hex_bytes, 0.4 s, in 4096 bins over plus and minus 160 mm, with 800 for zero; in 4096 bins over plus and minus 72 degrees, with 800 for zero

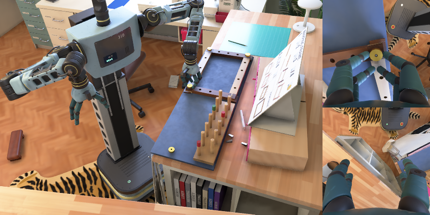R -349 832 887, 0 100 0, 79 0 62, 112, tips 19 -66 131, 19 66 131, -19 66 131, -19 -66 131. L 65 1081 1316, 0 100 0, -83 0 56, 27, tips 19 21 131, 19 -22 131, -19 -10 128, -19 9 128. Base. Camera 2049, -6 69 73, 100 9 0

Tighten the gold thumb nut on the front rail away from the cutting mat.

8008008008008008000008008008008008008008008008008008008008068287FF7FF7FF6F4B228018288008007E880180076A81A800895818800800800
